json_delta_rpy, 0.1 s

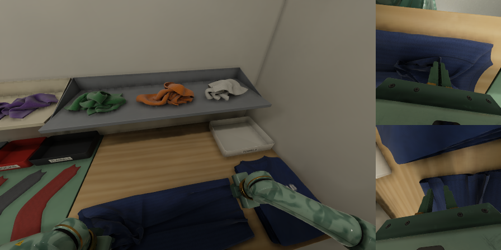R 366 -204 67, 33 7 -94, -92 -19 -34, 26. L 176 275 55, 0 0 -100, -5 100 0, 4. Base. Head 0 40. Camera 132 0 640, 77 0 -64, 0 -100 0

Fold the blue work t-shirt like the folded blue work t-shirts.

{"left": {"position": {"x": -2.3, "y": 0.0, "z": -4.3}, "rotation": {"roll": 0.0, "pitch": -0.1, "yaw": -0.7}, "grip": 0.05}}
